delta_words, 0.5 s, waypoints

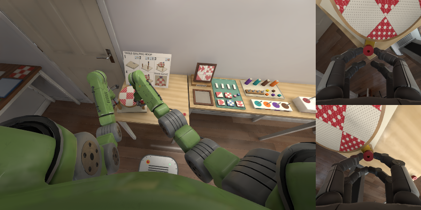R -111 671 415, 0 100 0, 88 0 48, 19, tips 18 -17 146, 18 18 146, -18 4 141, -18 -6 141. L -329 671 415, 0 100 0, 69 0 -73, 21, tips 19 18 147, 18 -19 146, -18 -14 145, -18 14 145. Base. Camera 1659, 0 86 51, 100 0 0

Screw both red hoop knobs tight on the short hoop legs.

R left 19 up 1 away 3 tipnear 4 cw 65 tipleft 1 close 15t500521490i500471485m500484492r500515492 L left 4 up 2 away 18 tipnear 1 cw 61 tipleft 7 close 17t500470485i500540477m500532482r500469482 B500500500
